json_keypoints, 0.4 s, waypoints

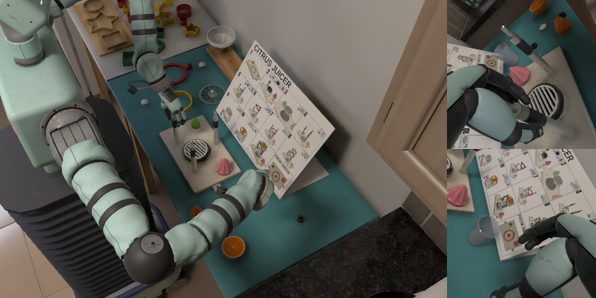R 391 -398 992, 0 1 -100, 76 65 0, 65, tips 12 0 104, 17 78 106, 4 78 105. L 321 -17 934, -1 -1 -100, -37 93 0, 26, tips 12 -20 105, 18 -59 105, 3 -58 106. Base. Camera 33 -878 1999, 28 52 -81, 88 -48 -1
{"right": {"points": [391.8, -399.2, 1112.4, 358.9, -426.0, 992.3, 423.9, -370.6, 992.5], "thumb": [12.5, 0.1, 104.2], "index": [17.3, 78.0, 105.5], "middle": [3.7, 78.2, 105.1]}, "left": {"points": [322.5, -16.6, 1053.6, 312.7, 4.1, 933.6, 329.8, -38.7, 933.7], "thumb": [12.4, -19.9, 104.8], "index": [17.8, -58.7, 105.3], "middle": [3.4, -58.3, 105.7]}, "base": [0.0, 0.0, 0.000]}

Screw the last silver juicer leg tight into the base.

{"right": {"points": [392.0, -398.4, 1112.3, 359.2, -425.5, 992.2, 424.7, -370.1, 992.4], "thumb": [12.7, -0.2, 103.7], "index": [18.2, 77.1, 105.4], "middle": [3.9, 78.9, 105.8]}, "left": {"points": [328.4, -6.3, 1052.3, 302.3, -2.2, 933.0, 338.7, -30.7, 933.0], "thumb": [11.8, -19.3, 104.2], "index": [17.8, -58.4, 105.7], "middle": [3.4, -58.4, 105.7]}, "base": [-0.1, 0.3, 0.001]}
